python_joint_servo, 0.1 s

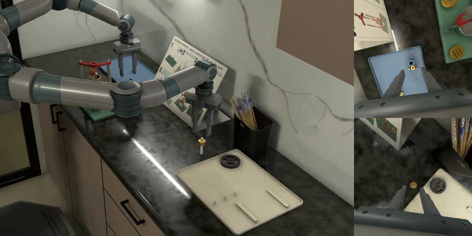R joints 91 53 -91 65 91 -90 -18, 696 -520 115, 0 1 -100, 50 -87 -1, 47. L joints 102 22 -121 72 -70 69 129, 728 173 67, 0 0 -100, -100 8 0, 57. Torso joints 669. Base. Camera -241 -1807 1140, 46 72 -52, 85 -53 1
right.servo_j([1.597, 0.921, -1.594, 1.138, 1.590, -1.570, -0.307])
right.gripper.move(0.047)
left.servo_j([1.786, 0.378, -2.117, 1.264, -1.221, 1.202, 2.251])
left.gripper.move(0.057)
torso.move(0.669)
base.move(0.000, 0.000, 0.000)

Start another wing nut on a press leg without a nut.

left.servo_j([1.782, 0.377, -2.118, 1.263, -1.224, 1.197, 2.252])
base.move(0.000, 0.000, 0.001)
